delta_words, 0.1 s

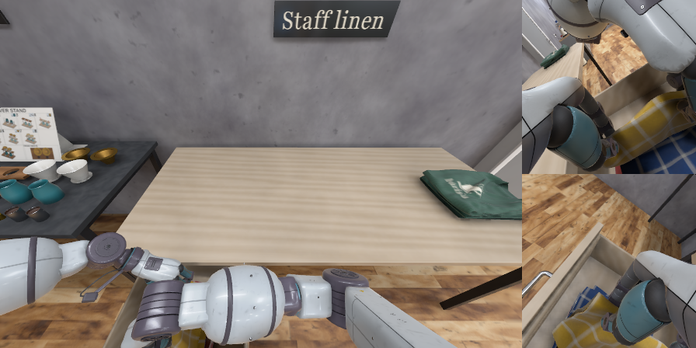R -266 664 67, 19 98 -1, -98 19 -1, 0, tips 21 52 151, 25 73 154, 6 70 153. L -271 664 206, 18 98 -1, -98 18 -1, 0, tips 23 -52 151, 28 -71 154, 7 -65 152. Base. Head 0 40. Camera 1457, 0 64 77, 100 0 0

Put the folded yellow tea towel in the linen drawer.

R left 5 down 4 tipaway 0t505530485i504474489m501491495 L left 5 down 4 tipaway 0t503469485i501525489m500507496 B500500500
